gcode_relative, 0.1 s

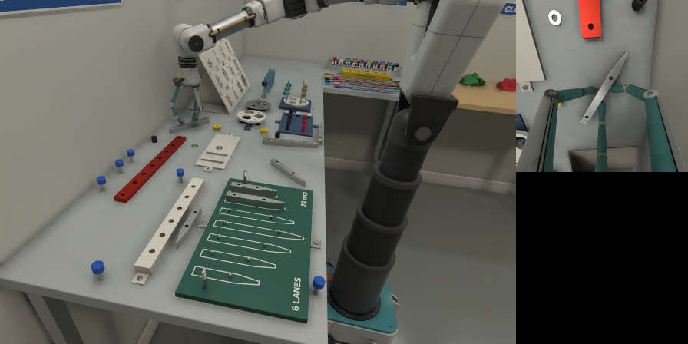R 685 -227 17, 1 1 -100, 84 -54 0, 30, tips 0 -19 199, 20 11 199, -19 11 199. Base. Camera 251 732 473, 14 -83 -54, -98 -21 7

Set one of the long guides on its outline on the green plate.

G91 G1 X0.0 Y0.0 Z0.0 A0.0 B0.0 C0.0 S22.6
M100 (thumb) 0.0 6.0 -0.2
